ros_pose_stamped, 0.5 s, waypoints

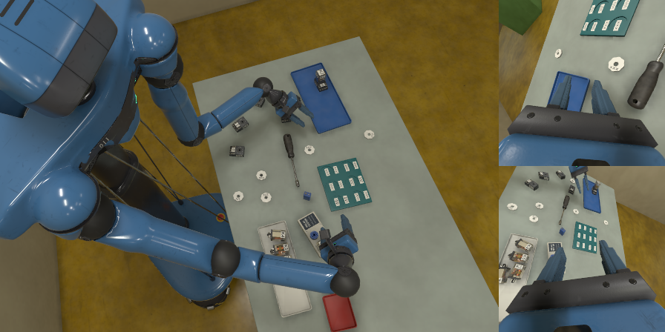R 629 17 1106, -23 77 -60, 62 59 52, 64. L 432 466 909, 77 -3 -64, -54 -57 -62, 40. Base. Camera 588 -339 2294, -20 36 -91, 95 31 -9
right_pose: {position: {x: 0.6290, y: 0.0171, z: 1.1059}, orientation: {x: -0.257, y: -0.856, z: -0.375, w: 0.246}}
right_gripper: {position: 0.0638}
left_pose: {position: {x: 0.4321, y: 0.4660, z: 0.9091}, orientation: {x: -0.798, y: 0.427, z: -0.383, w: 0.185}}
left_gripper: {position: 0.0400}
base: {forward: 0.0000, left: 0.0000, turn_left: 0.000}

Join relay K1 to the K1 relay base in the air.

right_pose: {position: {x: 0.6290, y: 0.0173, z: 1.1062}, orientation: {x: -0.257, y: -0.856, z: -0.375, w: 0.246}}
left_pose: {position: {x: 0.4461, y: 0.3659, z: 0.9088}, orientation: {x: -0.631, y: 0.676, z: -0.332, w: 0.186}}
base: {forward: 0.0000, left: 0.0001, turn_left: 0.000}
